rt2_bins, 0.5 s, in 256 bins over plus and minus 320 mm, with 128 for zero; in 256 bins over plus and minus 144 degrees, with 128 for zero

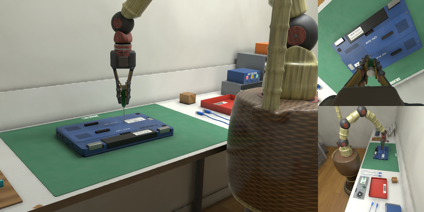R 532 294 134, -1 0 -100, 53 85 0, 13. Base. Camera -498 965 448, 74 -61 -27, -63 -78 2

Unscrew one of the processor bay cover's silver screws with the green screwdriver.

0 128 128 128 128 128 169 255 128 128 128
